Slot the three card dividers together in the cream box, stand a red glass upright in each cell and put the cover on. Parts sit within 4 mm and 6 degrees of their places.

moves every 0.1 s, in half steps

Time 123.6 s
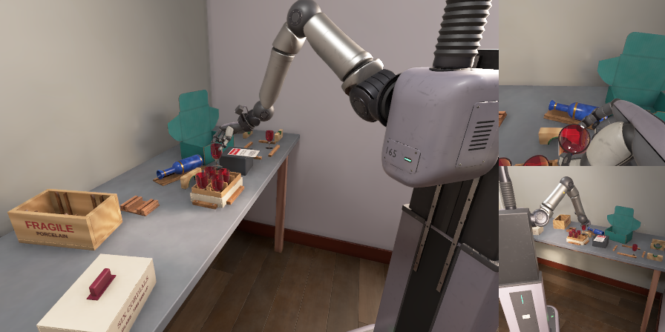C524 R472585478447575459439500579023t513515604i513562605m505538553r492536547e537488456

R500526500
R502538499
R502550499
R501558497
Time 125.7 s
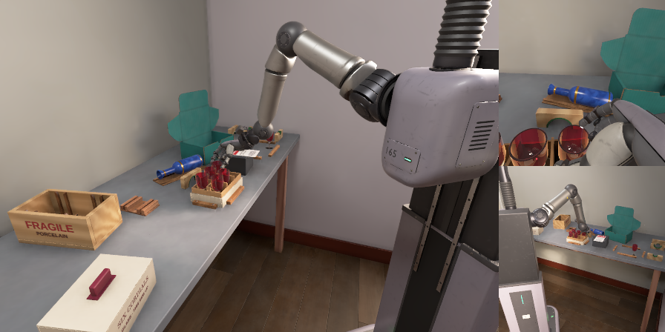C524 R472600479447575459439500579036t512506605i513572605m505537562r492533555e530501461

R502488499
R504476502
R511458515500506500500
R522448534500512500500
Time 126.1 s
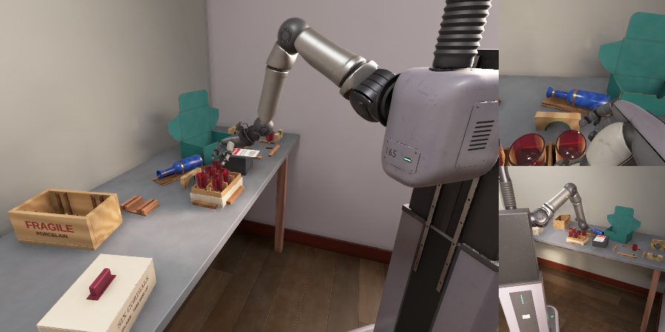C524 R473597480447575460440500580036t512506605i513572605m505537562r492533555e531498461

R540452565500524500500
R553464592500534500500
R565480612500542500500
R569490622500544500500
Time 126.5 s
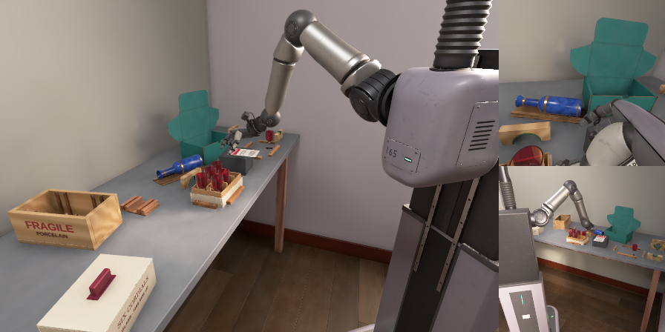C524 R481591494441575470455500589036t512506605i513572605m505537562r492533555e536494461

R571496626500546500500
R571498626500546500500
R570498624502548499500
R571498623502548499500
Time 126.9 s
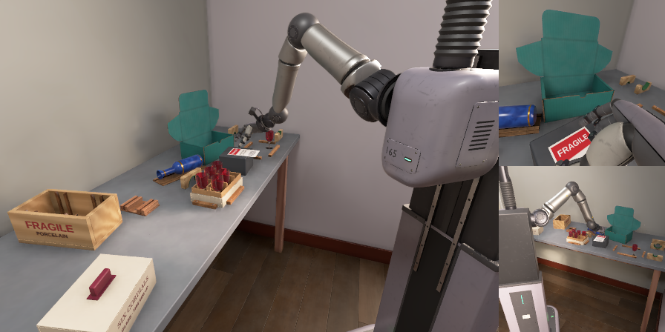C524 R491591515435575485478500598036t512506605i513572605m505537562r492533555e539495465

R571498623502548499500
R572498624500546500500
R571498626500546500500
R570498624500546500500
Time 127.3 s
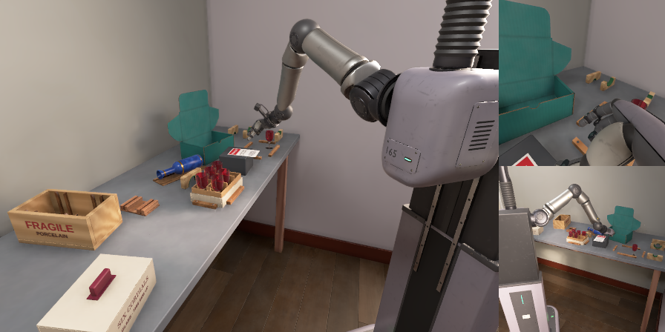C524 R502591535434575501503501600036t512506605i513572605m505537562r492533555e541498469

R570498624503546501500
R569496622503546501500
R570498624502548499500
R570498624500548500500
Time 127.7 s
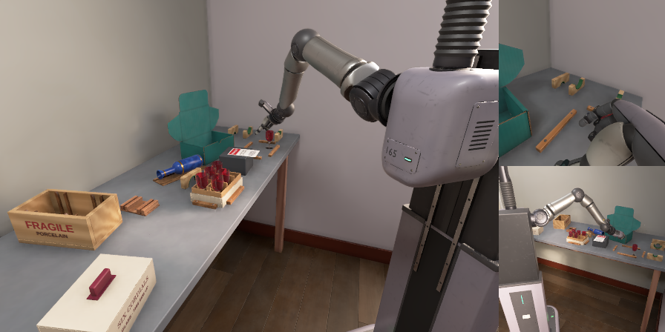C524 R513591555436575518528500596036t512506605i513572605m505537562r492533555e543504474

R566498621500546500500
R564500618500544500500
R560504606502540499500
R552510593503536501500
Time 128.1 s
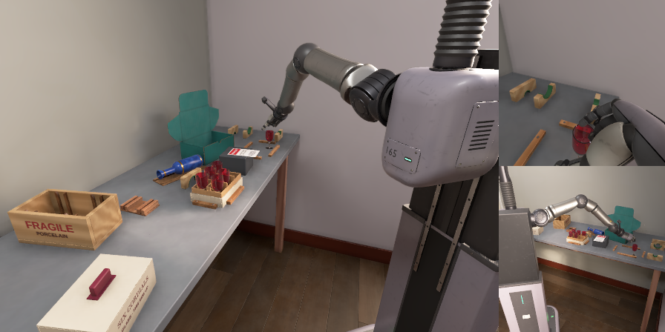C524 R523592574442575532549500587036t512506605i513572605m505537562r492533555e546514480

R536516567503526501500
R524518541501516502500
R513512518500508500500
hold
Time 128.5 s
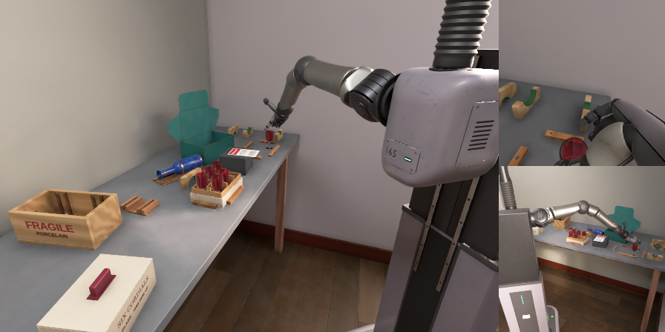C524 R527595582445574538557501582036t512506605i513572605m505537562r492533555e548523483

hold
R501500497
hold
hold
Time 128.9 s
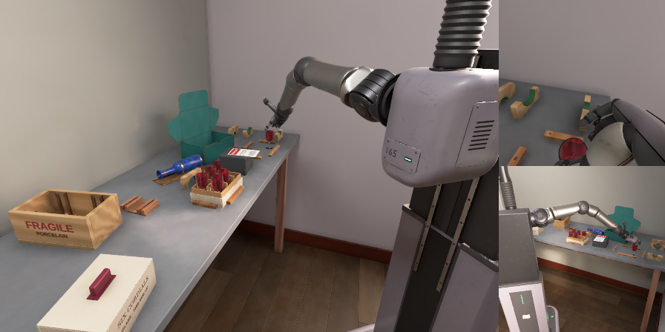C524 R527595582445575538557500582036t512506605i513572605m505537562r492533555e547523483

R500504496
R500512493503502501500
R500524493
R501532495t501504500i500496500
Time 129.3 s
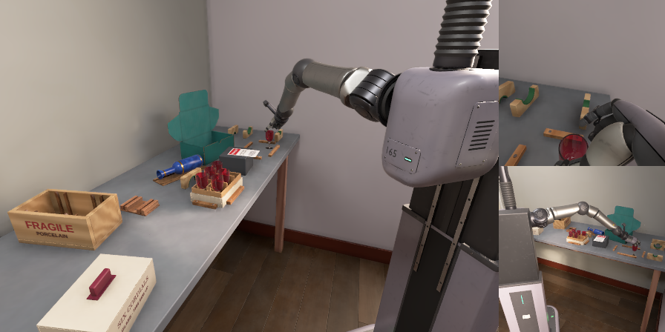C524 R527598581445574539558500582036t512506605i513572605m505537562r492533555e546525482

R501532495t501505500i500495500
R502526496t500505500i500495500
R501516497t500504500i500495500
Rt500504500i500495500
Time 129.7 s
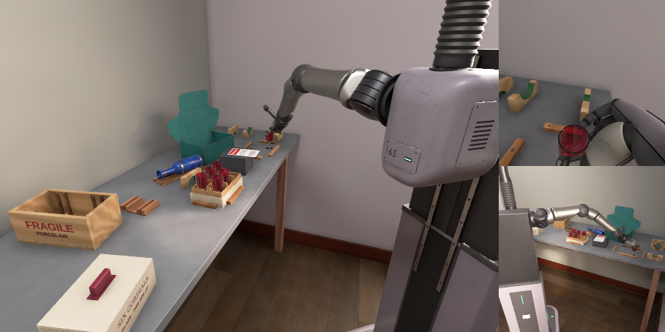C524 R527602581445574539558500582027t513512605i513565605m505537562r492533555e545529482

Rt500504500i500495500
R501498497t500504500i500495500
Rt500499500i500499500
Rt500504499i500496499
Rt500509498i501492498m500500497r500500498
Rt500511498i501491498
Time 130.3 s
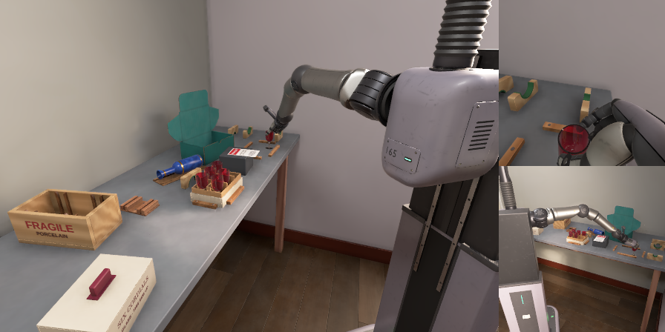C524 R527602581445574539558500582023t513515604i513562605m505537561r492534554e545529482

R501496497i501490499r500500497
R501486497t501510499m500500497
R500472496i501490498r500500498
R496444493500498500500m500500497r500500498
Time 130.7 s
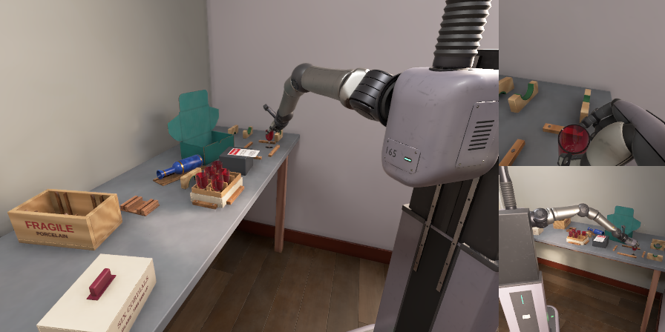C524 R527600581445574539558500582022t513515604i513561605m505537557r492534552e545528482

R495418487500496500500
R488394472500490500500m500500497r500500498
R484384449500484500500
R475396422500474500500m500500498r500500498
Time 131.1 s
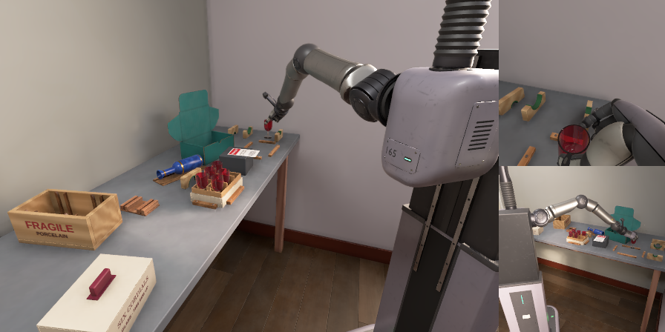C524 R525588578444574536554500584022t513515604i513561605m506537555r492534550e546514480

R467416399500466500500e509382451
R457446382500460500500m500501499r500501498e493406444
R451468371500456500500e471428438
R444488364500452500500e462446439
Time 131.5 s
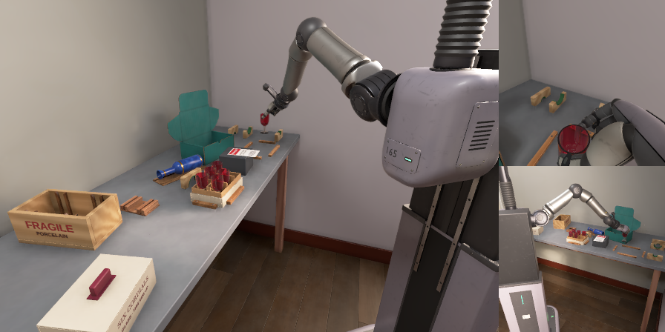C524 R518576558437574524534499594023t513515604i513561605m505538553r492534548e546497471

R442496360500452500500e464456442
R442500360498450501500r500501499e459468441
R442502360498452501500e464472442
R443502362497452499500e472474447
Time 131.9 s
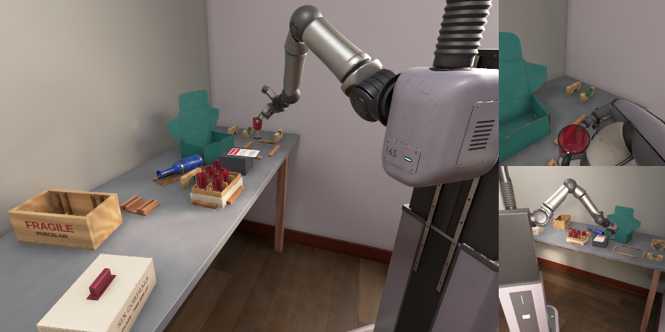C524 R509576537433574507509499600023t513514604i513561605m505538553r492535547e539491462

R443502362499452498500
R443500362500450500500
R444500364500450500500
R444500364500452500500
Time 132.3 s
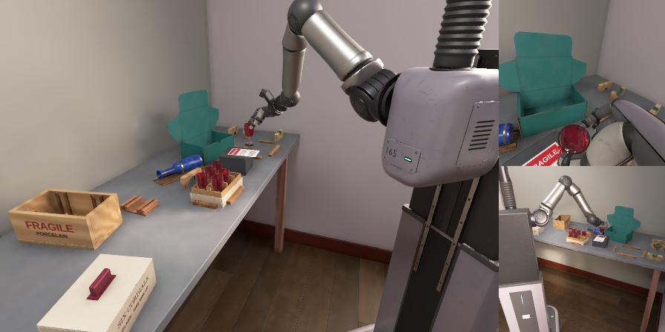C524 R500576515434574490483499599023t513514604i513561605m505538553r492535547e537486454

R442500365500452500500
R444498364500452500500
R444500364498452501500
R447502369498454501500
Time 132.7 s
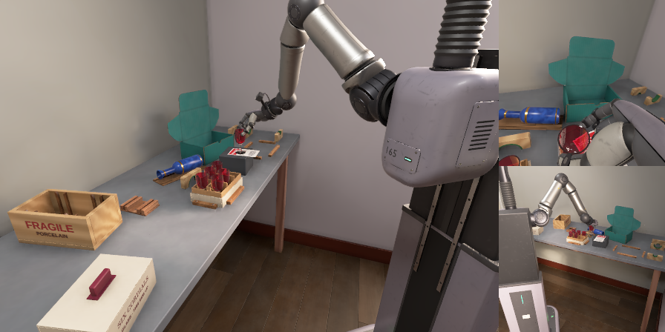C524 R493576496438574475462499592023t513514604i513561605m505538553r492535547e536483447

R449510377498456501500e485498470
R455524394500462500500
R463538413500470500500
R476542442500480500500
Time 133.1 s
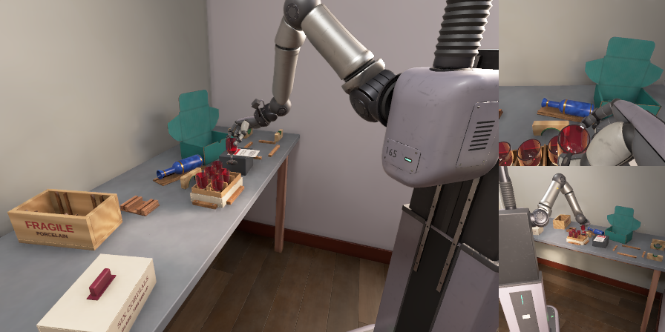C524 R485580477445574462442499581023t513514604i513561605m505538553r492535547e533484443

R488538468
R496526486
hold
hold
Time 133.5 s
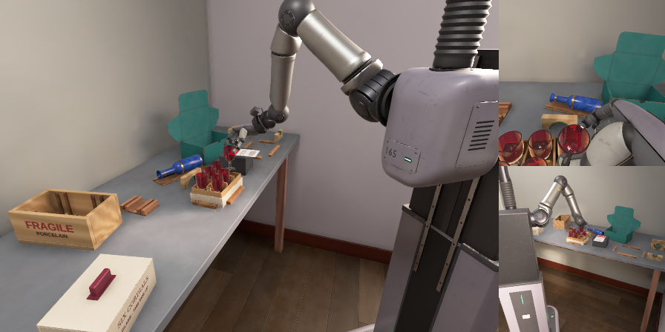C524 R484585474446574460439499579023t513514604i513561605m505538553r492535547e530487445

hold
R502498499
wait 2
R503504498
R504512500500498500500
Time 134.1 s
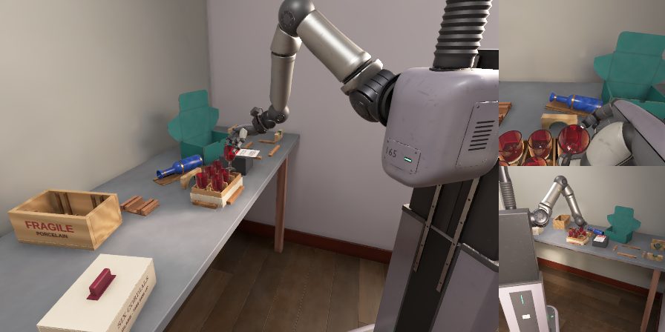C524 R484585474446574460439499579023t513514604i513561605m505538553r492535547e530487445

R504526500
R502538499
R502552499
R502560499
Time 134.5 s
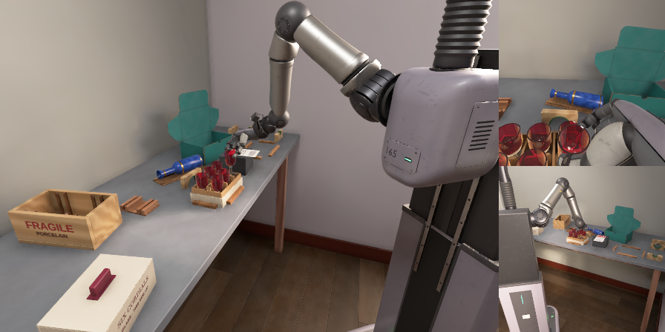C524 R484589474447574459438499579023t513514604i513561605m505538553r492535547e528491448

R502558499
R502552499
R501540497
R502528496t501508499i501493499r500501500
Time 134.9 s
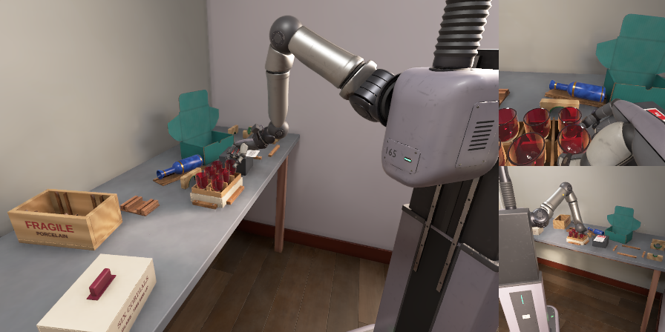C524 R484599474447574459438499579023t513514604i513561605m505538553r492535547e525499452

Rt500503500i500498500r500501500
R501504497t500499500i500501500r500499500
Rt500498500i500502500r500499500
Rt500497500i500503500
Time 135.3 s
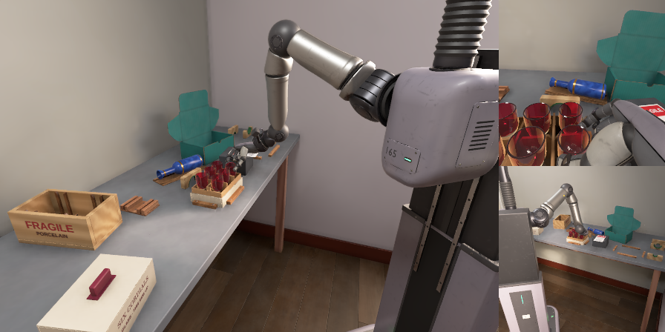C524 R484601474447574459438499579026t513513604i513563605m505538553r492535547e524500453

Rt500496500i500504500
Rt500494500i500508500m500499504r500499504
Ri500507500m500499506r500498505
Rm500499506r500498505
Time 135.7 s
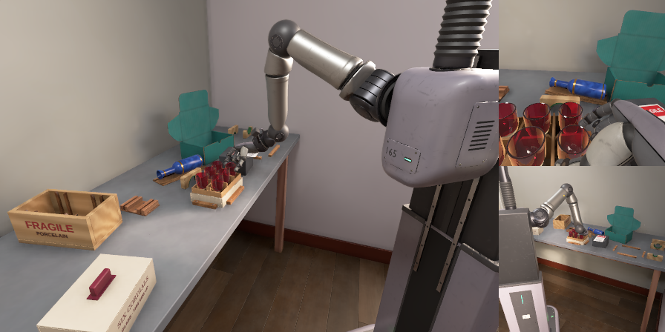C524 R484601474447574459438499579034t512507605i513571605m505537558r492534551e524500453

R502496499i500502500m500500505r500500505
R502490499
R502482499m500500502r500501503
R502466499
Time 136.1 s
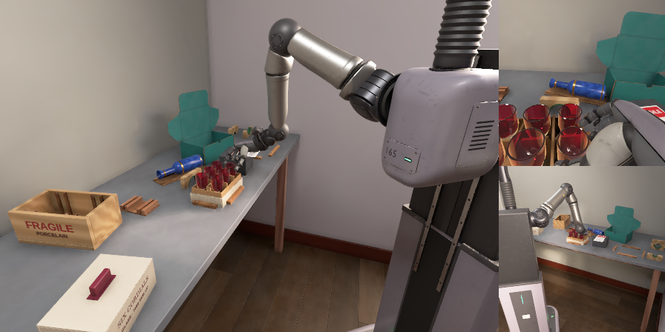C524 R484600474447574459438499579036t512506604i513572605m505537561r492534555e525499452

R501450497m500500501
R501446497
R501452497
R500468500
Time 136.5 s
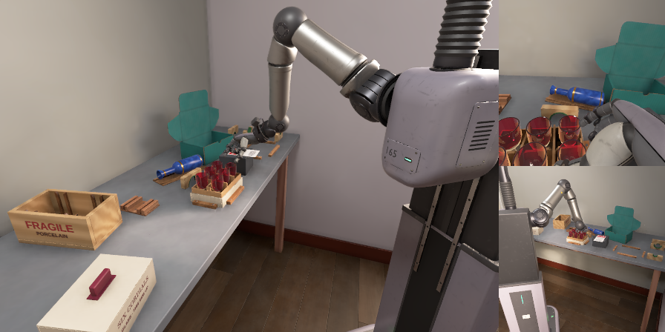C524 R484592474447574459438499579036t512506604i513572605m505537562r492534555e527493449

R500482500
hold
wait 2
Ri500501500
Rt500498501i501504501m499500506r500499502
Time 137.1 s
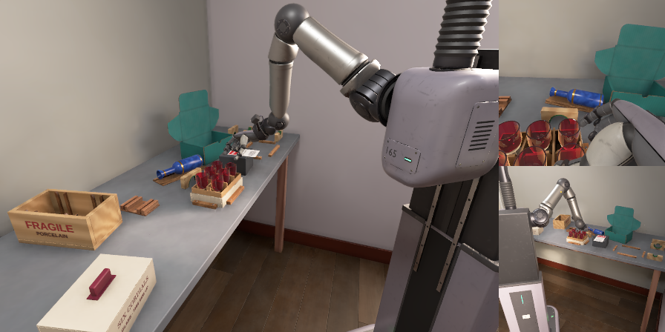C524 R484591474447574459438499579036t512506604i513572605m505537562r492534555e528492448

Rt500492500i502510500m499505521r499499516
Rt500487500i504513500m498525538r498512537
Rt500486498i502512498m500547536r498539544
Ri502506499m501543522r499551530
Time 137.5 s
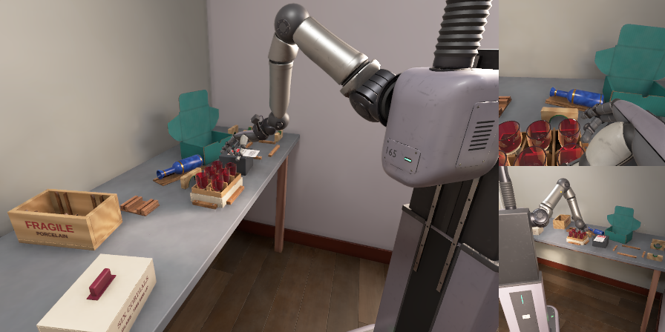C524 R484591474447574459438499579065t512494604i516586605m505557600r490544592e528492448

Rm499531505r500541511
Rm499515500r500520500
Rm499508499r500511498
hold
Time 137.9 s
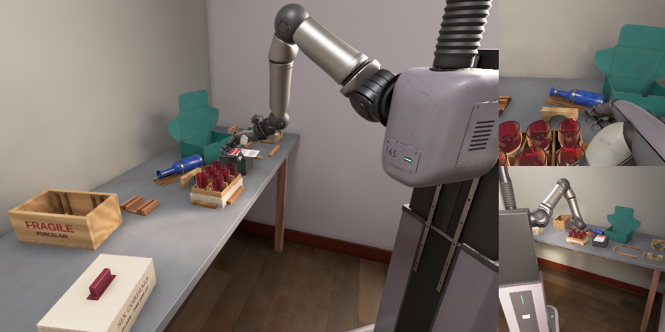C524 R484591474447574459438499579081t512490603i518589604m504589606r490585603e528492448

R501496497
R501488497
R497482488500498500500t500510501i500495501m500495500r500495500
R488480463502494499500t500517501i500488501m500487500r500487500
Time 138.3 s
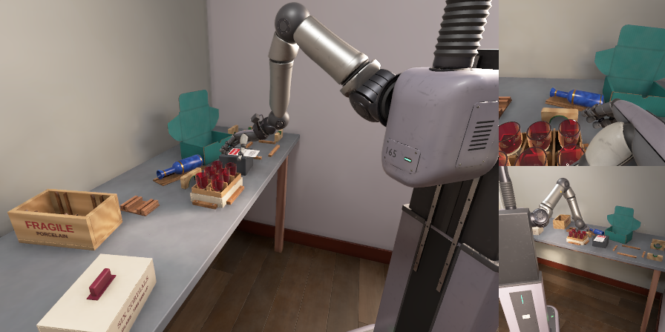C524 R484590474447574459438499579081t512490603i518589604m504590605r490589602e528491448

R475484433503488498500i500487501m500487500
R463490404505482497500t500513500i500489500m500488500r500488500
R453494384507478496500t500513500i500489500m500488500r500488500e479488424
R449496372509476495500t500513500i500489500m500488500r500488500
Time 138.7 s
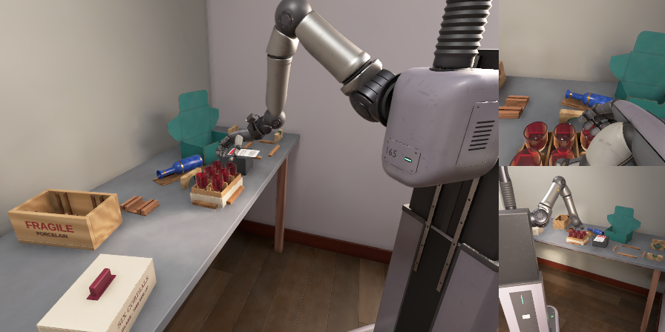C524 R479588462451576457432498574050t512510604i518572606m504573605r490572602e527488440

R448498366509476495500t500506500i500489500m500488500r500488500
R447498364509476495500t500503500i500495500m500495500r500495500
R447498364509476495500t500502500i500494500m500495500r500495500
R447498364510476497500t500498500i500498500m499500500
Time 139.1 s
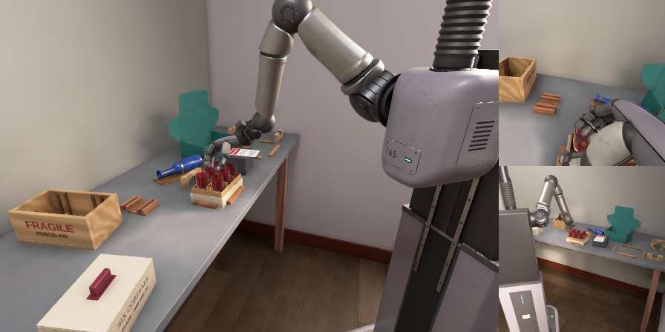C524 R471588441459579455423497564033t512517604i518562606m504562605r490562602e524487426

R447498364510474497500t501503500i500496500m500498500
R446498363508474498500t500502500i500499500m500498500e497506411
R448498363508474498500t500504500i500497500m500499500
R448498363508476498500t500499500i500499500
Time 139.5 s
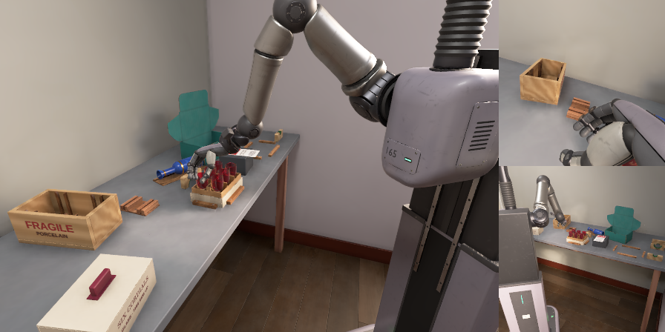C524 R463588420467582454415496553028t513519604i518559606m503560605r490560602e524488412

R448498363508476498500t500501500i500500499m500499500
R447498364510476497500t500499500i500501500
R447496364510476497500t500501500i500501500
R447496364510476497500
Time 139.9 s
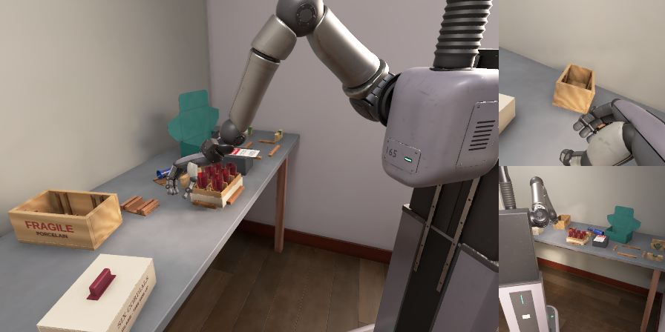C524 R454588399474585454409495541028t513519604i518559605m503559605r490560602e524490401

R448496363508474498500
R448496363509474499500
R448498363509474499500
R447498364509476499500
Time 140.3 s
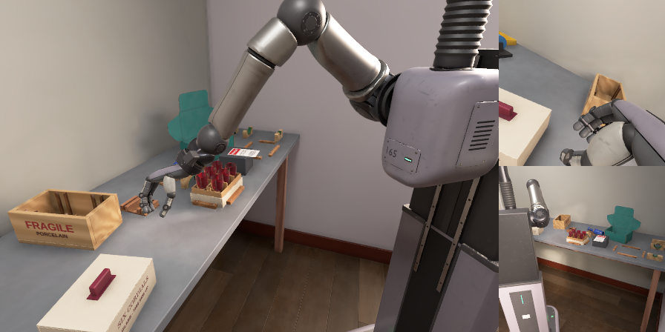C524 R447588381481587455405494530027t513520604i518559605m503559605r490560602e524494394

R447498364509476499500
R449498368509476499500
R452498373509478499500
R457504386507480500500
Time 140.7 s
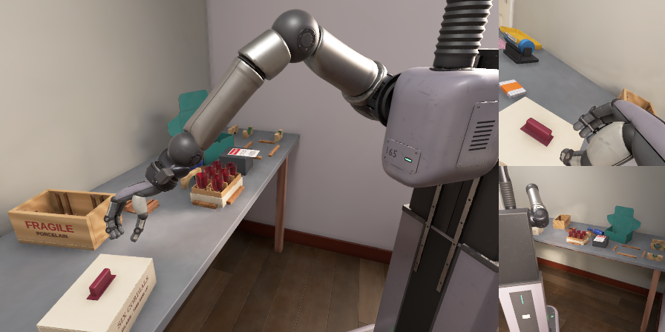C524 R438588357488590458401494515027t513520604i518559605m503559605r490560602e520502391

R463508404505482501500
R474516432
R483518459503492501500
hold
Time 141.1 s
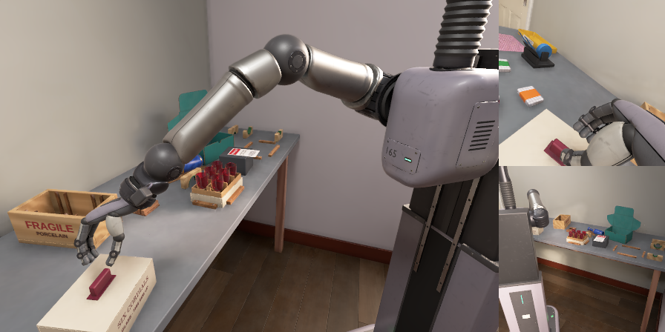C524 R433590345491591460400494507027t513520604i518559605m503559605r490560602e516512390

R499506491
hold
hold
hold
R502500499
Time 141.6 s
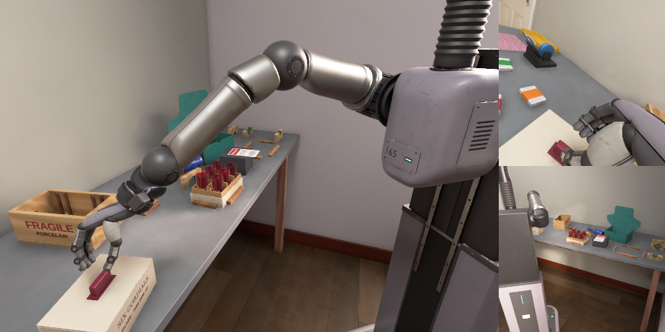C524 R433591344492591460400494506027t513520604i518559605m503559605r490560602e516514390

R499508503
R498518504
R496534505
R496542505499502503500t500504500i500495500m500496500r500496500
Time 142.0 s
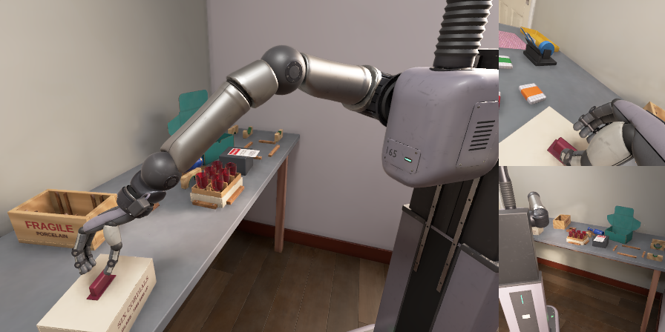C524 R432595344492591460400494506027t513520604i518559605m503559605r490560602e515516390

R499544503m500495500r500495500
R501538502t500504500i500494500m500495500
R502524499500500500500t500504500i500494500m500495500r500495500
Rt500504500i500494500m500495500r500495500
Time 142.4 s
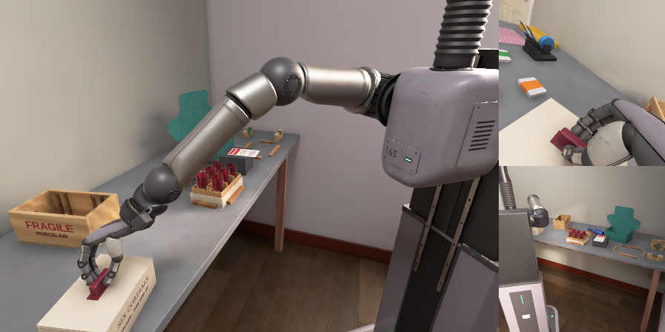C524 R432601344491591460400493507015t513525604i518552606m503553605r490553602e515521388

Rt500504500i500494500m500495500r500495500
R503500501t500504500m500495500r500495500
Rt500501500i500500499m500495500r500495500
Rt500499500i500500499m500495500r500495500
